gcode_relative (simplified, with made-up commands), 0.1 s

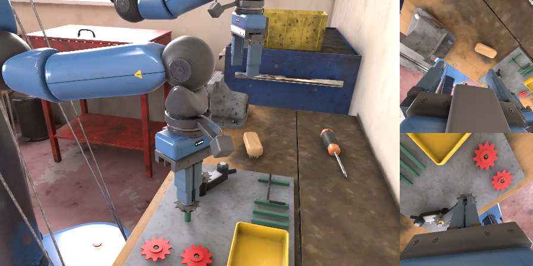R 460 -299 867, 0 -1 -100, -69 -73 1, 7. L 575 47 1002, 0 0 -100, 29 -96 0, 94. Base. Camera 491 -740 1202, -3 90 -45, 100 4 2

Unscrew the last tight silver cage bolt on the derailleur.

T1 G91 G1 X0.0 Y0.0 Z0.0 A0.0 B0.0 C2.4 S21.9
